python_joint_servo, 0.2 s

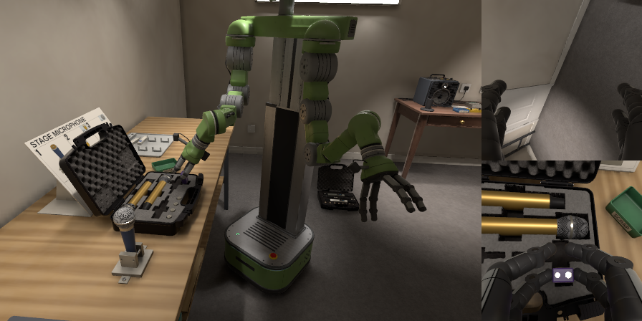R joints -32 8 66 28 12 -131 -147, 564 -64 105, 23 -52 -82, -81 -57 14, 9, tips 18 -13 145, 18 11 144, -18 20 146, -18 -18 146. L joints 52 10 6 121 145 111 154, 407 612 174, 45 56 -70, -28 -65 -70, 126, tips 18 74 147, 18 -74 147, -18 -74 147, -18 74 147. Torso joints 643. Base. Camera 1099 686 590, -69 -58 -44, -66 76 3
right.servo_j([-0.553, 0.135, 1.145, 0.486, 0.210, -2.281, -2.559])
right.gripper.move(0.009)
right.move_thumb(0.018, -0.013, 0.145)
right.move_index(0.018, 0.011, 0.144)
right.move_middle(-0.018, 0.020, 0.146)
right.move_ring(-0.018, -0.018, 0.146)
left.servo_j([0.908, 0.174, 0.109, 2.105, 2.523, 1.933, 2.693])
left.gripper.move(0.126)
left.move_thumb(0.018, 0.074, 0.147)
left.move_index(0.018, -0.074, 0.147)
left.move_middle(-0.018, -0.074, 0.147)
left.move_ring(-0.018, 0.074, 0.147)
torso.move(0.643)
base.move(0.000, 0.000, 0.000)

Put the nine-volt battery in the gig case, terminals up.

right.servo_j([-0.594, 0.048, 1.152, 0.562, 0.096, -2.215, -2.549])
right.gripper.move(0.000)
right.move_thumb(0.018, -0.007, 0.142)
right.move_index(0.018, 0.002, 0.140)
right.move_middle(-0.018, 0.002, 0.140)
right.move_ring(-0.018, 0.000, 0.140)
left.servo_j([0.906, 0.175, 0.109, 2.103, 2.521, 1.933, 2.693])
